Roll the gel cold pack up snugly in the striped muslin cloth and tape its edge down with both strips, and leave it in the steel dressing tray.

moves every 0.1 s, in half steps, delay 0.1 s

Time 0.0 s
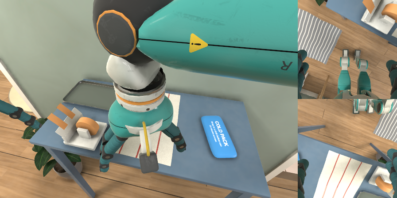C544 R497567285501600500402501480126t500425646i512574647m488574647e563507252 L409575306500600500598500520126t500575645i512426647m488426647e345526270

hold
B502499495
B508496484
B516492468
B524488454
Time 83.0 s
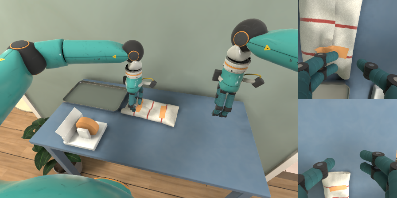C544 R556592340500600497475497403041t500470645i512529646m488529647e597534279 L484616366497600494479494402030t500524645i512477647m488477647e414553349

L508506525504500499500
L509506520503500497500
L509506518505500497500
L506506517506500499500
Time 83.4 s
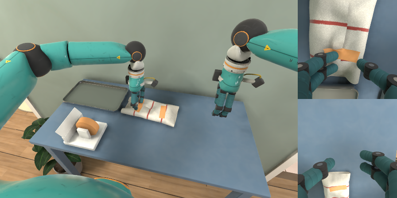C544 R556592340500600497475497403041t500470645i512529646m488529647e597534279 L486618371498600496479496402030t500524645i512477647m488477647e417554349

hold
L500500502
hold
hold
L500508500503500497500
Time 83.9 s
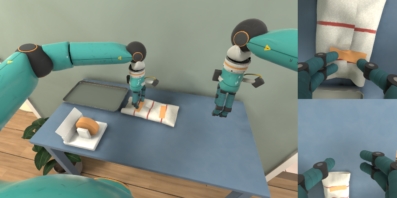C544 R556592340500600497475497403041t500470645i512529646m488529647e597534279 L486619374499600498479498402030t500524645i512477647m488477647e417555349

L500514500505500497500
L500514500503500497500
L500510500e498496500
L500506500502500500500e498494500
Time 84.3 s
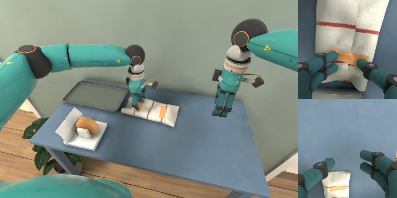C544 R556592340500600497475497403041t500470645i512529646m488529647e597534279 L486621374501600501479501402030t500524645i512477647m488477647e416555349

hold
hold
Li500499500
L500500500
L500494500
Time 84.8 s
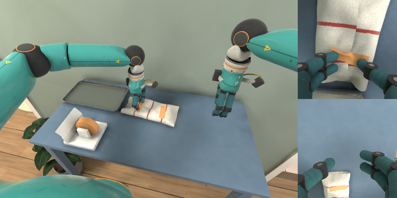C544 R556592340500600497475497403041t500470645i512529646m488529647e597535279 L486621374501600502479502402030t500524645i512477646m488477647e416554349

L500476500
L500458500
L500454498502500500500
L500460500
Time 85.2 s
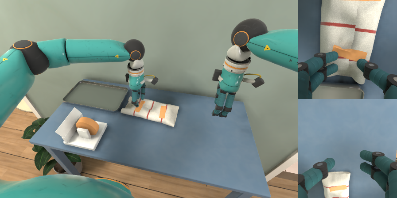C544 R556592340500600497475497403041t500470645i512529646m488529647e597535279 L486615374501600502479502402030t500524645i512477646m488477647e416552349

L500478500
L500494500
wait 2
L502498500t500509500i500491500m500491500
L506496499t500517500i500483500m500483500
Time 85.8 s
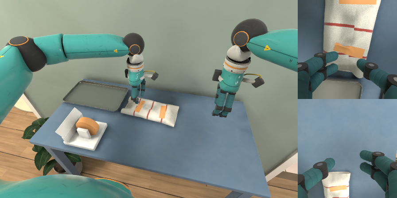C544 R556592340500600497475497403041t500470645i512529646m488529647e597535279 L486611374501600503479503402030t500524645i512477646m488477647e415549349

L508492498t500524500i500476500m500476500
L510490498498502500500t500526500i500473500m500473500
L514490497t500527500i500473500m500473500
L515490494t500517500i500480499m500480499
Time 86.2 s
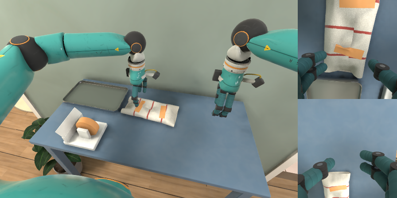C544 R556592340500600497475497403041t500470645i512529646m488529647e597535279 L488609373501600502478502402078t500548646i512453647m488453647e417549348

L519490493500502500500t500513499
L521490493498502500500m500495499
L523494494498502500500i500498500
L523496494t500501500
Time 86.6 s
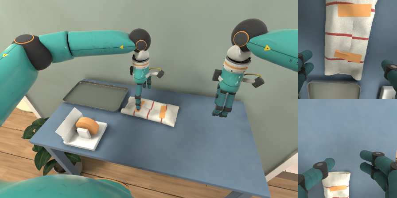C544 R556592340500600497475497403041t500470645i512529646m488529647e597535279 L492607372501600501477501403117t500568645i512434646m488434647e421548348

L521496495500502502500t500499500
L519496495
L516498496498502500500
L514498497
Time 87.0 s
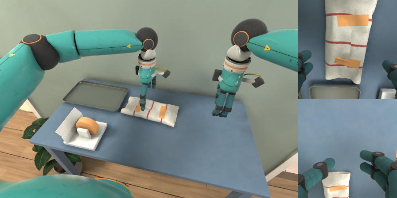C544 R556592340500600497475497403041t500470645i512529646m488529647e597535279 L497606371500600501476501403118t500568645i512433646m488433647e426548348

L510498498
L508500498
L506500499
hold
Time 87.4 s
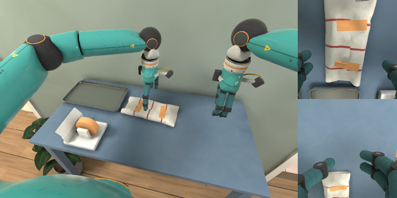C544 R556592340500600497475497403041t500470645i512529646m488529647e597535279 L499606370500600500475500403118t500568645i512433646m488433646e428548347

hold
hold
L500516502500502500500t500503500i500498500m500497500
L500534502500504500500
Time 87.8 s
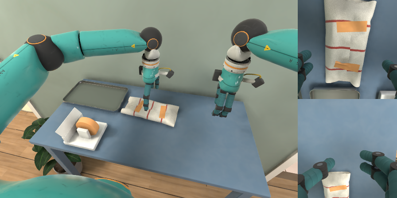C544 R556592340500600497475497403041t500470645i512529646m488529647e597535279 L500606370500600500475500403118t500568645i512433646m488433646e429548347

L500552502500506500500i500498500
L500560502500506500500
L502554501500504500500
L502544501
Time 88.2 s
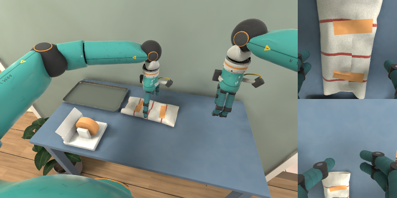C544 R556592340500600497475497403041t500470645i512529646m488529647e597535279 L500617371500600500471500404124t500571645i512430646m488430646e429553348

L500536500500502500500
L498532500
L500528500
L500526500
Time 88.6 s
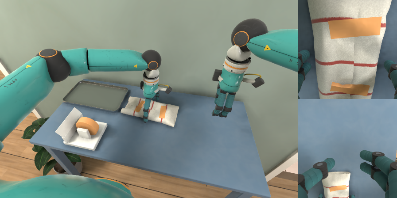C544 R556592340500600497475497403041t500470645i512529646m488529647e597535279 L500625371500600500470500405124t500571645i512430646m488430646e430558348

L500514500
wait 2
Lt500494500i500505500m500505500
Lt500486500i500513500m500513500
Lm500513500
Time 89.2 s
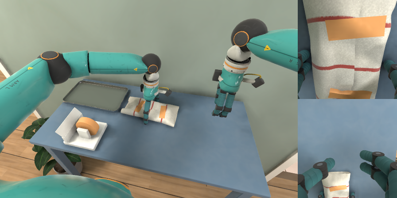C544 R556592340500600497475497403041t500470645i512529646m488529647e597535279 L500628371500600500470500405122t500570645i512431646m488430646e430560348

L500504500t500490500i500513500m500513500
Lt500494500i500513500m500513500
Lt500494501i500512501m500513501
Lt500493501i500507501m500507501
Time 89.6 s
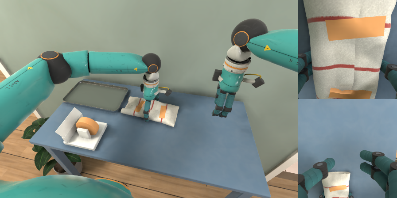C544 R556592340500600497475497403041t500470645i512529646m488529647e597535279 L500627371500600500470500405097t500559645i512445646m488444646e430559348

Lt500491501i500507501m500507501
Lt500490500
Lt500491501i500510501m500510501
Lt500480500i500519500m500519500
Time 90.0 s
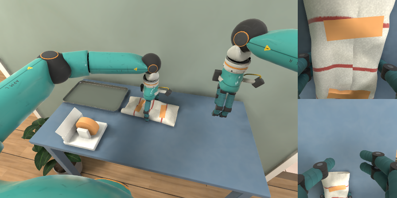C544 R556592340500600497475497403041t500470645i512529646m488529647e597535279 L500627371500600501470501405091t500556645i512448646m488448646e430559348

Lt500469498i500527498m500527498
Lm500527498
Li500526498
Lt500467497i500527498m500526498
Lm500526498
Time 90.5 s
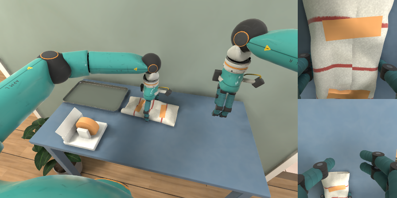C544 R556592340500600497475497403041t500470645i512529646m488529647e597535279 L500627371500600501470500405089t500556645i512450646m488450646e430559348

Lm500527498
Li500527497
Lt500466497
L500494500i500528497
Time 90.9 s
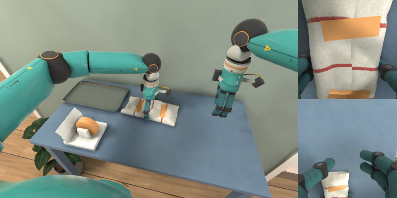C544 R556592340500600497475497403041t500470645i512529646m488529647e597535279 L500627371500600500470500405089t500556645i512450646m488451646e430559348

L500478500
L499454502t500465497m500526497
L494440501
L475446508
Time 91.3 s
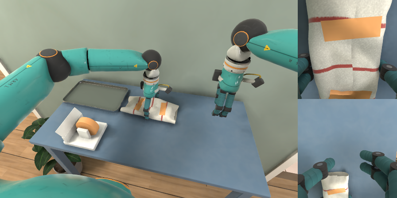C544 R556592340500600497475497403041t500470645i512529646m488529647e597535279 L500622371500600500470500405089t500557645i512451646m488452646e429557348

L449460519500498500500
L426478526e433482504
L411492530500498500500e420488501
L403498534500496500500e419494499
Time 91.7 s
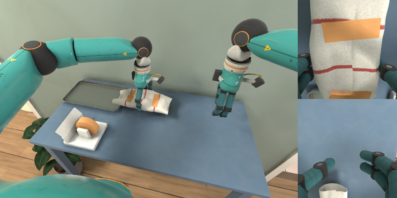C544 R556592340500600497475497403041t500470645i512529646m488529647e597534279 L490614374500600500471500404088t500557645i512451646m488452646e420552349

L403498534e422496494
L403498534500498500500e423494490
L404496536500496500500
L403498534
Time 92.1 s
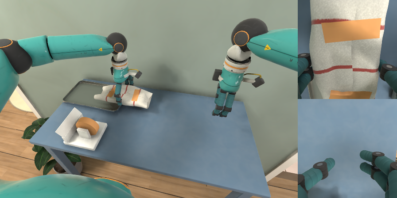C544 R556592340500600497475497403041t500470645i512529646m488529647e597534279 L468614382501600501473501404089t500557645i512451646m488452646e402550347

L405494534500498502500
L407498533500496502500
L411498532
L424504527
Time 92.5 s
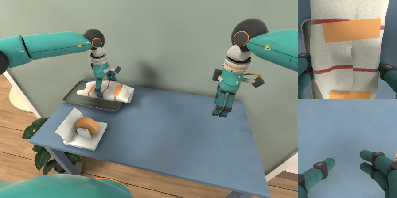C544 R556592340500600497475497403041t500470645i512529646m488529647e597534279 L447613389500600500475500403089t500557645i512451646m488452646e388550344

L441512521500498500500
L460520514
L471520509
L483514504
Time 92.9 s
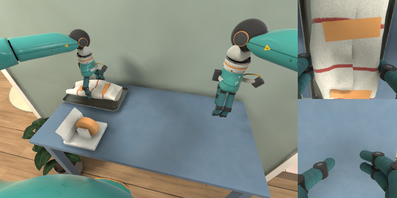C544 R556592340500600497475497403041t500470645i512529646m488529647e597534279 L433616394500600500476500403089t500557645i512451646m488452646e381552341

hold
hold
L502498500
hold
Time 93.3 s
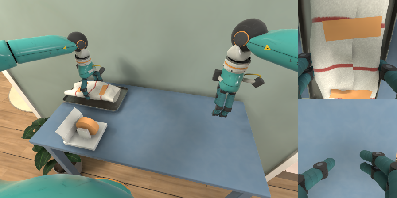C544 R556592340500600497475497403041t500470645i512529646m488529647e597534279 L431618394500600500477500403089t500557645i512451646m488452646e380553340

hold
L500498500
hold
hold
hold
hold
hold
hold
hold
hold
hold
L500498500
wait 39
L506506501
L511516502
L508522500
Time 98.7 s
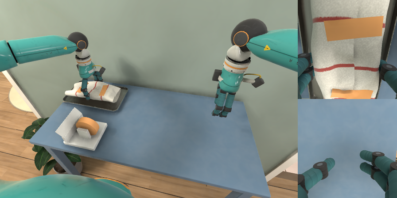C544 R556592340500600497475497403041t500470645i512529646m488529647e597534279 L431619394500600500477500403088t500557645i512451646m488452646e380553341

L502524501
L500522500
L502518500
L502510500
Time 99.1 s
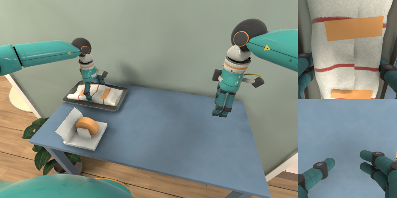C544 R556592340500600497475497403041t500470645i512529646m488529647e597534279 L432625395500600500477500403089t500557645i512451646m488452646e381556341

hold
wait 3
L500502500t500468498i500524498m500523498
Lt500483501i500510501m500509501
Lt500500501i500493501m500492501
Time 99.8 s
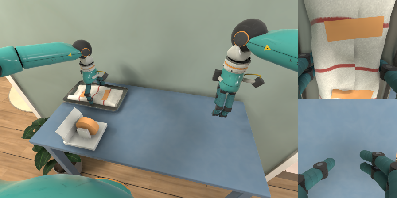C544 R556592340500600497475497403041t500470645i512529646m488529647e597534279 L433626395500600500477500403089t500557645i512451646m488452646e382556342

Lt500507500i500488500m500487500
Lt500508500i500488499m500487499
Li500492499m500489498
Lt500502500i500498500m500493499
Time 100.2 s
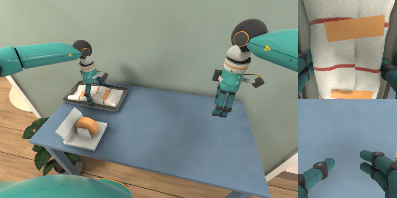C544 R556592340500600497475497403041t500470645i512529646m488529647e597534279 L433626395500600500477500403104t500562646i512440647m488440647e382556342

Lm500499500
Lt500499500m500502501
hold
Lm500502500
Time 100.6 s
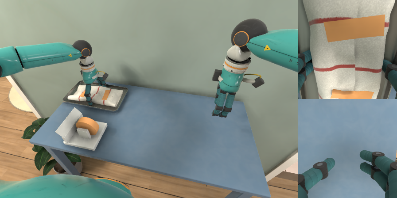C544 R556592340500600497475497403041t500470645i512529646m488529647e597534279 L432626395500600500476500403109t500563646i512438647m488437647e382556342

hold
L500498500m500501500
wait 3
L500494500
L500486500e500486498
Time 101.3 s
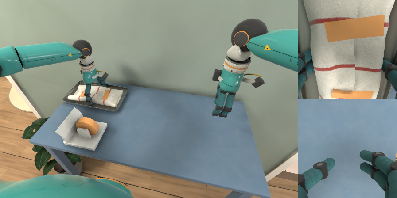C544 R556592340500600497475497403041t500470645i512529646m488529647e597534279 L433626395500600500476500403108t500563646i512438647m488438647e382556342

L500470500
L500452500
L498442499
L497436497
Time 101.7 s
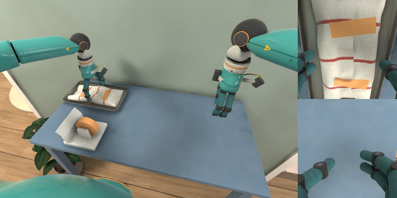C544 R556592340500600497475497403041t500470645i512529646m488529647e597534279 L432618395500600500476500403108t500563646i512438647m488438647e382553341

L497430488
R500500500 L495422481
L491418473
L492416467
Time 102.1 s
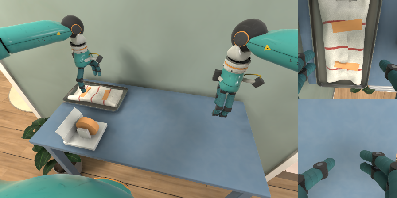C544 R556592340500600497475497403041t500470645i512529646m488529647e597534279 L431601391500600500476500403108t500563646i512438647m488438647e379546339

L492424469
L494444477
L497466486
L499486494
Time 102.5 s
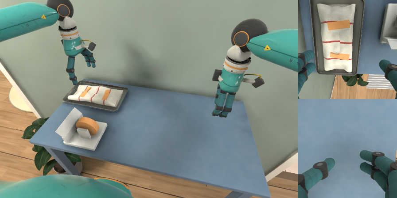C544 R556592340500600497475497403041t500470645i512529646m488529647e597534279 L430587385500600500477500403108t500563646i512438647m488438647e376540336

hold
hold
hold
hold
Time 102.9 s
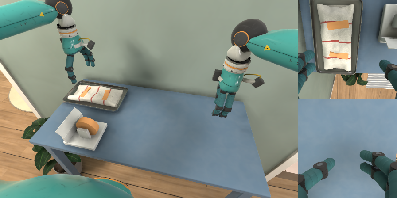C544 R556592340500600497475497403041t500470645i512529646m488529647e597534279 L430586385500600500477500403108t500563646i512438647m488438647e375539335

hold
hold
hold
hold
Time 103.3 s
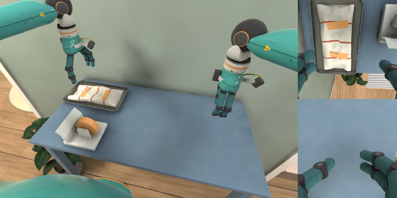C544 R556592340500600497475497403041t500470645i512529646m488529647e597534279 L430586385500600500477500403108t500563646i512438647m488438647e376539336

done
